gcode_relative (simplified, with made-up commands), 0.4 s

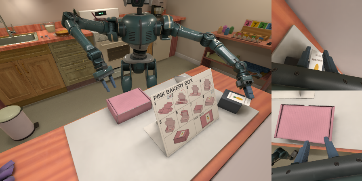R 534 -207 961, 35 37 -86, 72 -69 -1, 40. L 613 624 901, 85 -3 -52, 46 -45 77, 34. Base. Camera 1166 -91 1426, -79 4 -61, 6 100 -1

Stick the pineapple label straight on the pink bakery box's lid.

T2 G91 G1 X0.4 Y-0.3 Z-0.4 A0.2 B0.0 C-0.1 S0.4
